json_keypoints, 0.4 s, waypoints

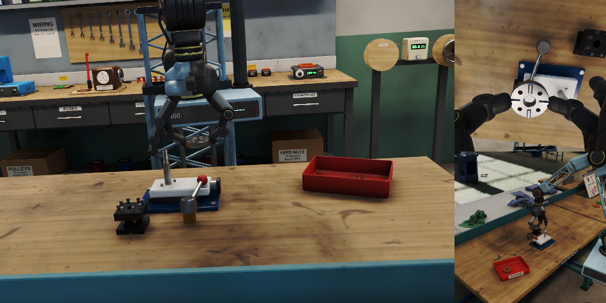R 628 -12 160, 2 1 -100, -11 -99 -2, 48, tips 0 -38 163, 30 96 176, 0 34 165, -30 95 176. Base. Camera 1552 -54 410, -95 11 -29, 13 99 -6
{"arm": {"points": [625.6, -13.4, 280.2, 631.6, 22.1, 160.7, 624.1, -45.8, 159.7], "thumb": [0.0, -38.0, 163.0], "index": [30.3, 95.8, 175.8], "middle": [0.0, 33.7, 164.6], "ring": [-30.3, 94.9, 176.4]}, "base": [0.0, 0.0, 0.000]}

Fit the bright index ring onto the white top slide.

{"arm": {"points": [575.8, -92.4, 270.9, 582.6, -65.2, 151.1, 573.4, -118.1, 150.6], "thumb": [0.0, -16.4, 154.5], "index": [30.3, 95.4, 175.9], "middle": [0.0, 3.8, 150.2], "ring": [-30.3, 94.8, 176.5]}}
